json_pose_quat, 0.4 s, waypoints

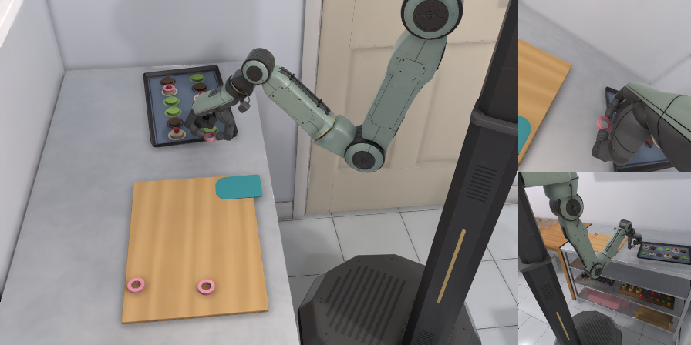R 561 122 847, 2 2 -100, 97 25 2, 16, tips 22 31 128, 23 80 130, 8 52 85, -13 49 75. Base. Camera -112 1126 1796, 35 -66 -67, -89 -46 0
{"arm": {"position": [0.561, 0.122, 0.847], "rotation": [0.002, 0.611, 0.792, 0.011], "gripper": 0.016, "thumb": [0.022, 0.031, 0.128], "index": [0.023, 0.080, 0.130], "middle": [0.008, 0.052, 0.085], "ring": [-0.013, 0.049, 0.075]}, "base": [0.000, 0.000, 0.000]}

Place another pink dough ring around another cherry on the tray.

{"arm": {"position": [0.652, 0.002, 0.847], "rotation": [0.005, 0.612, 0.790, 0.011], "gripper": 0.015, "index": [0.023, 0.078, 0.130]}}
